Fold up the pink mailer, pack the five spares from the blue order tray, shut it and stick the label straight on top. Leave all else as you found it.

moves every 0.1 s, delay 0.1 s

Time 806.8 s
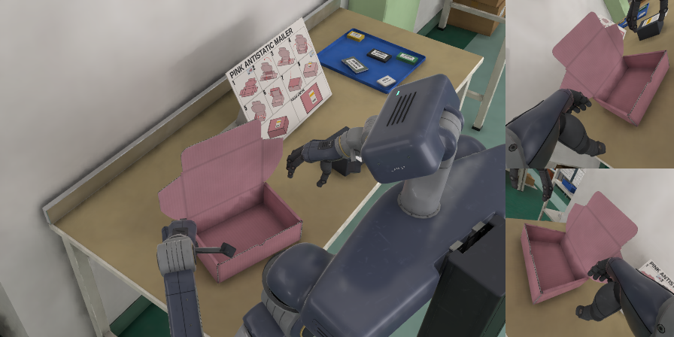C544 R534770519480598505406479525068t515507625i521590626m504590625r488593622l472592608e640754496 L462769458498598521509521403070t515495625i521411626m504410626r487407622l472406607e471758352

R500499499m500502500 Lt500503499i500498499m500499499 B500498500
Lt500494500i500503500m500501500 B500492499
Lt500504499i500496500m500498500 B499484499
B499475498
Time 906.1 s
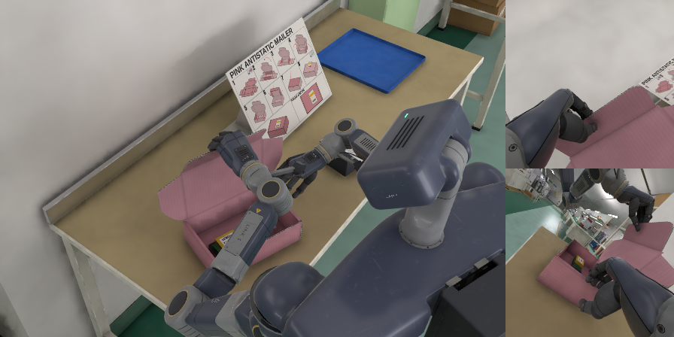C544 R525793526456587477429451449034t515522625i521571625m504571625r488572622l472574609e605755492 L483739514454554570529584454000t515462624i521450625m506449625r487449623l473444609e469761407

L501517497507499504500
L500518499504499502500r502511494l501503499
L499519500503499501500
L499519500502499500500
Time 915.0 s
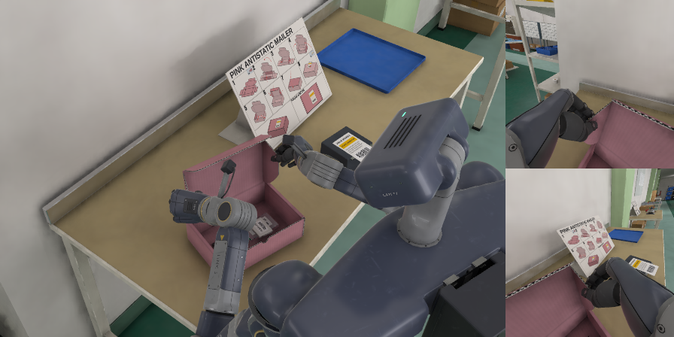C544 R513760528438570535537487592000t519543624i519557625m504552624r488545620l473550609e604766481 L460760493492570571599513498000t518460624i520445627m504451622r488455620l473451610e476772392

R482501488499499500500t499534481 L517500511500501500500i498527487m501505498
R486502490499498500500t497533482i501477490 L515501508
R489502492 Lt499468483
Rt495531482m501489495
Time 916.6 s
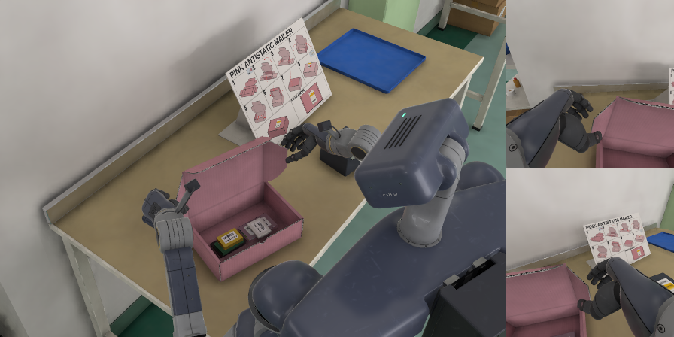C544 R524759534430571490477492597053t516514625i520584626m504581626r488576622l472580610e630759481 L450759485536571560581508442052t516487624i520418625m504422625r487420622l473422611e467768374

R502505517490477500500i501499500l501506499 L485505505496523491500i500499500m500495500l500492499
R497502520495474503500t499499500m500501500 L484502511501525494500
R495499518496478508500 L487500512506522493500
R494499513496483512500 L491499511509517491500
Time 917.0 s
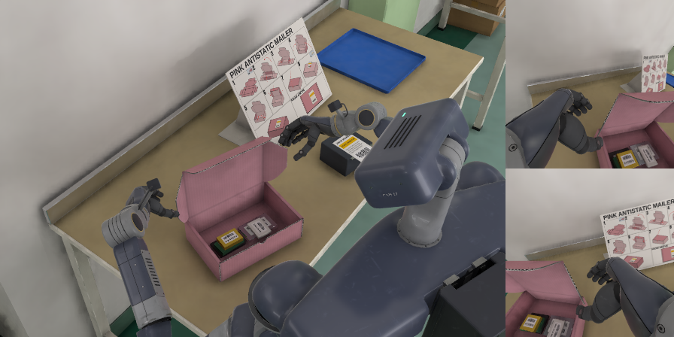C544 R523761541437566459446500584058t515510624i521583626m504583625r488584622l473586609e627751490 L444761488562566543557500418058t515490625i521417625m504417625r488416622l473414609e457759379

R493499509497487516500 L494499510513513491500
R492500508499491518500 L496499511516509491500
R491501507501494519500 L498500511518506492500
R490501506502496520500 L499500511519503493500
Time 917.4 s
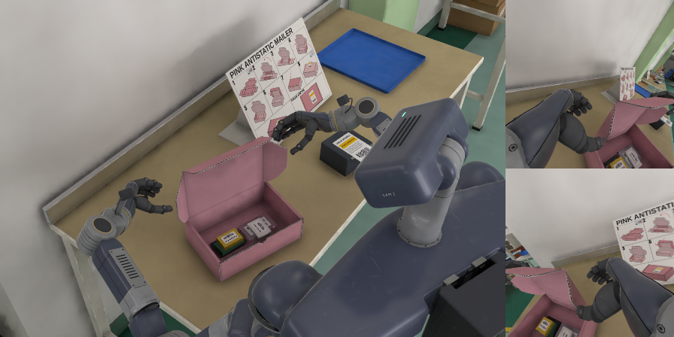C544 R519760545429547447435487575058t515510625i521583626m504583625r488584622l473586609e617755490 L442760494576547545544513411058t515490625i521417625m504417625r488416622l473414609e459760386

R490500506502498521500 L499501511519502493500
R491500505501498520500 L499500511518502493500
R494500502501499512500 L500500507512501496500
R498499500
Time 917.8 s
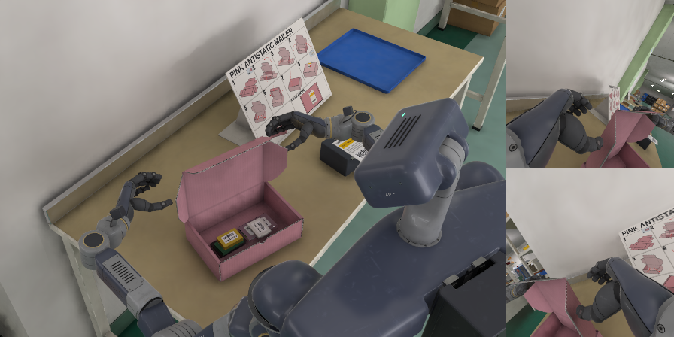C544 R515760547421528445439469573058t515510625i521583626m504583625r488584622l473586609e607759489 L441760499581528552544531416058t515490625i521417625m504417625r488416622l473414609e463762393

hold
R501498498500500500500
hold
hold
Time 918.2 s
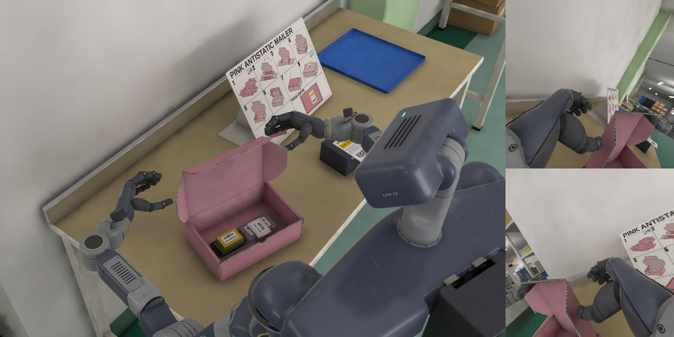C544 R515759547421528445439469573058t515510625i521583626m504583625r488584622l473586609e607759489 L442759498580528552544532416058t515490625i521417625m504417625r488416622l473414609e463763393

L500499499
R501498498 L501498498
R501498498
hold
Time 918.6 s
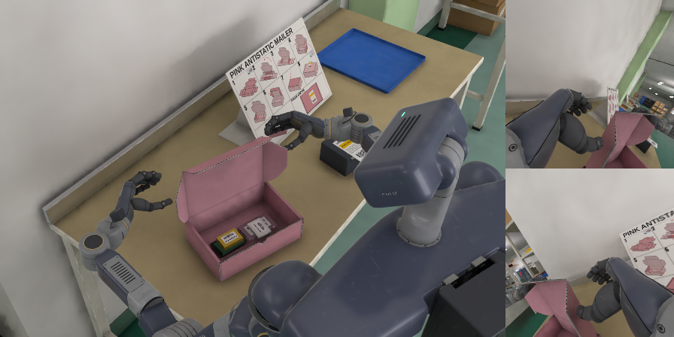C544 R515759547421528445439469573058t515510625i521583626m504583625r488584622l473586609e608759488 L442759498580528552544531416058t515490625i521417625m504417625r488416622l473414609e463763393

L500499499
hold
R500499498 L505499499
R500499494501499501500 L514499498501499501500
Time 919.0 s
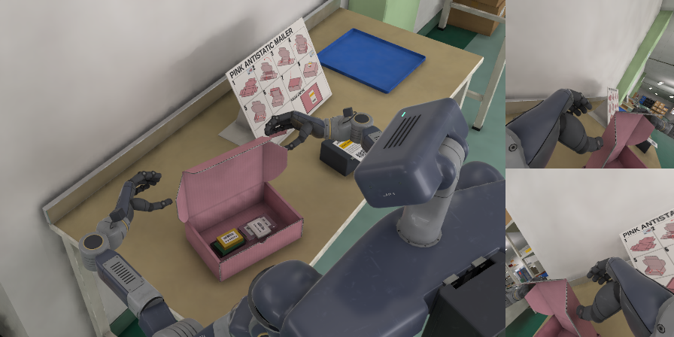C544 R515759547421528445439469573058t515510625i521583626m504583625r488584622l473586609e607759488 L443759498580528552544532416058t515490625i521417625m504417625r488416622l473414609e463763393

R500499491502498501500 L518498498502499501500
R499498488e503502498 L516498497
R497499487500499500500e504502497 L515499498500501500500e503503495
R495500486500498500500 L515500499500502501500
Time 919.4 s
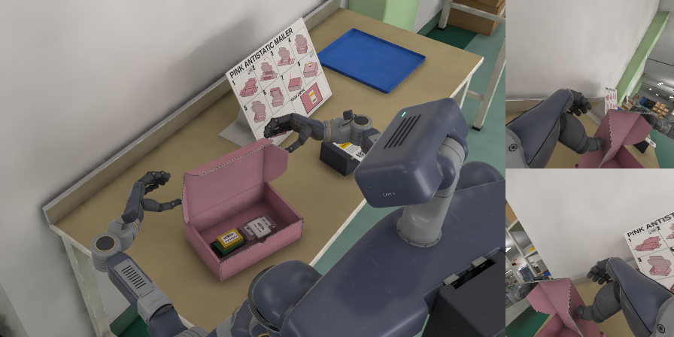C544 R514759543422528444438467571058t515510625i521583626m504583625r488584622l473586609e609761487 L449759498580528553544533416058t514490625i521417625m504417625r488416622l473414609e467767390

R491499484501496499500 L517500501499504501500t501500499
R488499484501495498500 L519499504499505501500
R487499486501494498500t501500500 L519499507499506502500
R486499488502493498500 L517499509499507502500
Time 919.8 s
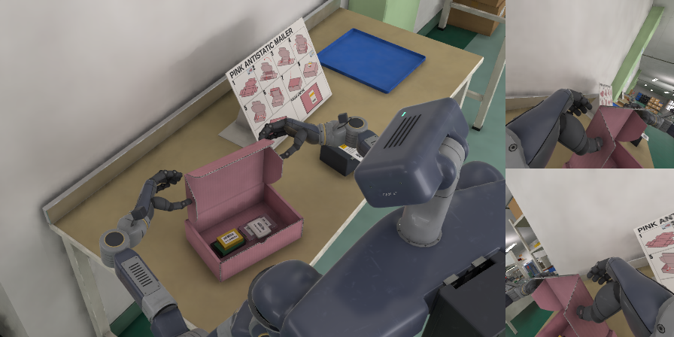C544 R510759537427531439432468566058t514510624i521583626m504583625r488584622l473586609e608761487 L456759500583531547537533413058t514490624i521417625m504417625r488416622l473414609e467766391

R489499491501494499500 L512499507499506502500
hold
R499499498 Lt502500501
L502499499
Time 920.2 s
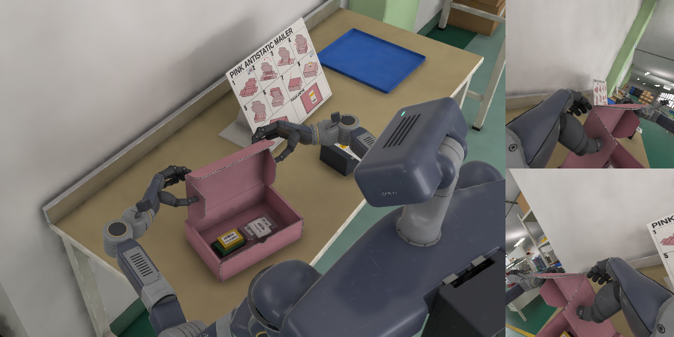C544 R507759535431532435428468562058t514510624i521583626m504583625r488584622l473586609e605759489 L459759501585533542531532411059t514490624i521417625m504417625r488416622l473414609e466765393

Rt502501500 L502499499
R504501493505500503500 L506501494505500503500
R510504482514500509500 L513504484514500508500t502499500
R514508475520501513500 L517508477520500513500
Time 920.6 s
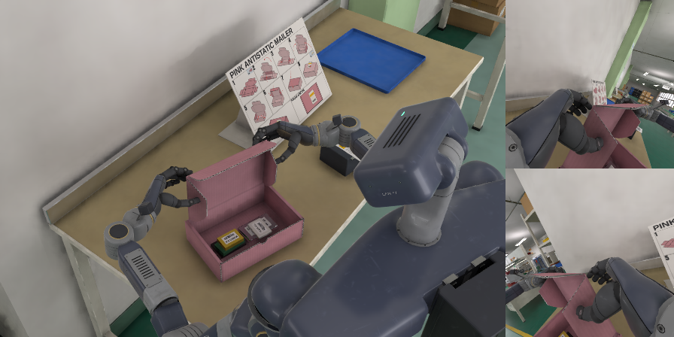C544 R510761530428534440431454556058t516510624i521583626m504583625r488584622l473586609e606763485 L462760497582534546528546416058t516490624i521417625m504417625r488416622l473414609e469768391

R515510473522501515500e506524472 L518511475522499514500t501499500
R515513474522500515500 L518513476522500514500
R513516476521500514500 L516516478521500515500
R513517478522500508500t499500500 L514517479517499517500t499500500
